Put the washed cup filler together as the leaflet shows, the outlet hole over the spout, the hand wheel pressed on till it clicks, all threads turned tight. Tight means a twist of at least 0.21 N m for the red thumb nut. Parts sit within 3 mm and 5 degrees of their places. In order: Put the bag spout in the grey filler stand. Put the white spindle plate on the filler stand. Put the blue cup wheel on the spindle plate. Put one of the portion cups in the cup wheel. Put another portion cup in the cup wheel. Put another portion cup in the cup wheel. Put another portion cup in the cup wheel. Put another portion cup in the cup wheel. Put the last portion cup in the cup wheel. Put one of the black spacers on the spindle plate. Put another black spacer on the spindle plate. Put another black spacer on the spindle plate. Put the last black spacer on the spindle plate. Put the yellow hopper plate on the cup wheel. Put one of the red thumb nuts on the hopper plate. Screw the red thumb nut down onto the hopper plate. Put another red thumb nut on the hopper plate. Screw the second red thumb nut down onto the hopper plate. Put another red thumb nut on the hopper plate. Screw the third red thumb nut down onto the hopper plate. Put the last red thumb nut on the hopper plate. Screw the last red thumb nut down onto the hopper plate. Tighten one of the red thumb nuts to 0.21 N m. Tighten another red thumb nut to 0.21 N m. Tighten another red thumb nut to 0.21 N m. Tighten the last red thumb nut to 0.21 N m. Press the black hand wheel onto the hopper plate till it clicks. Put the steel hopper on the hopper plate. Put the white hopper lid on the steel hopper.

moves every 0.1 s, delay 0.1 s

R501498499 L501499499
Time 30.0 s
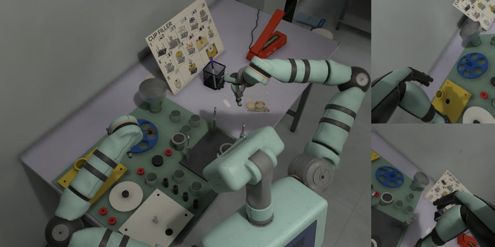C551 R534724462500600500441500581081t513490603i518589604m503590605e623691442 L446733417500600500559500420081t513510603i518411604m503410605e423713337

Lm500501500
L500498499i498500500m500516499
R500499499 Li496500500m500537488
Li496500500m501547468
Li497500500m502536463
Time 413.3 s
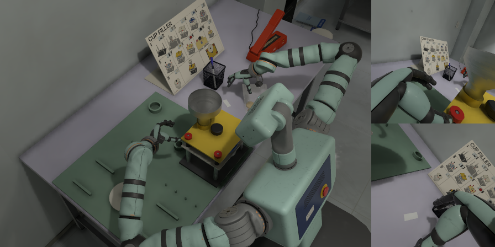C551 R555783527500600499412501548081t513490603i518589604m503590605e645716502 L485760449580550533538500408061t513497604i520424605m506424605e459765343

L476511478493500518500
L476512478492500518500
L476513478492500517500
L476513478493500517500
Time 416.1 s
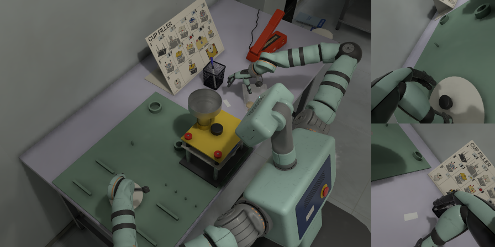C551 R555783527500600499412501548081t513490603i518589604m503590605e645716502 L440796411500600500537500407058t513496604i520426605m505425605e465756317

L501509499t500495500i500505500m500505500
L501509499t500495500i500505500m500505500
L501507500t500498500i500502500m500501500
L500503500t500489499i499506500m500505499
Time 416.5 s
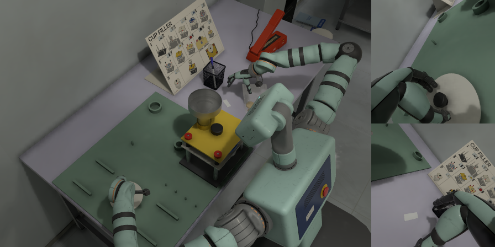C551 R555783527500600499412501548081t513490603i518589604m503590605e645716502 L440800411500600500536500407046t513490604i520432605m505431605e466758317

L500500499t500499500i500501500m500501500
L501499499t500490499i499506500m500506499
Lt500503500i500499500m501500500
Lt500499500i500502500m500502500
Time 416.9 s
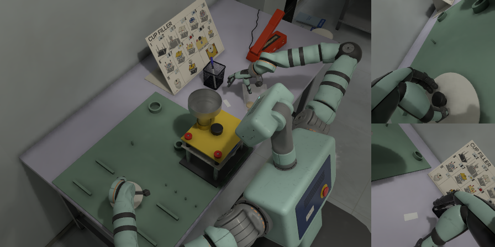C551 R555783527500600499412501548081t513490603i518589604m503590605e645716502 L440801411500600500537500407035t513483604i520436605m505435605e466758317

Lt500497501i500505500m500504501
Lt500496500i500505500
Lt500496500i500505500m500505500
Lt500495500i500505500m500506500
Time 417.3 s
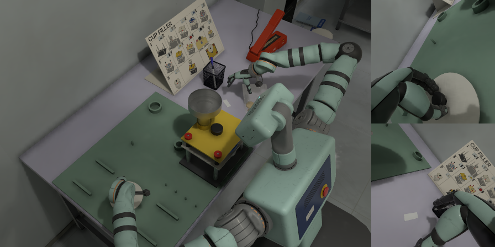C551 R555783527500600499412501548081t513490603i518589604m503590605e645716502 L440801411500600500537500407029t513481605i520440605m505439606e466758317

Li500505500m500506500
Lt500496500i500505500m500505500
Lt500501500i500505500m500506500
Lt500499500i500501500m500501500
Lt500491498i500503499m500504498
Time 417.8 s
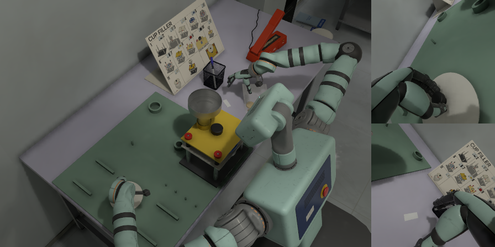C551 R555783527500600499412501548081t513490603i518589604m503590605e645716502 L440801411500600500537500407021t513479605i520446606m505446606e466758317

Lt501482495i499506498m500506497
Lt502479493i499508497m500508496
L501497499
L501490499i499510497m499510496
L501480500
L503468501t501482494i498510497
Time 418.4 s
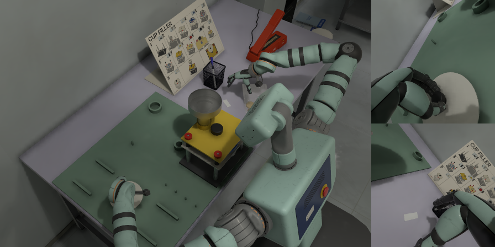C551 R555783527501600499412501548081t513490603i518589604m503590605e645716502 L440799411500600500537500407018t513476604i520446605m505445605e466758317

L506457503
L509451506
L513448509
L517448511
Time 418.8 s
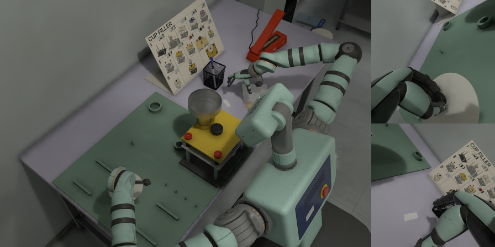C551 R555783527501600499412501548081t513490603i518589604m503590605e645716502 L442783413500600500537500407018t513476604i520446605m505446605e464749319

L520450514
L522453516
L524454517
L527455519
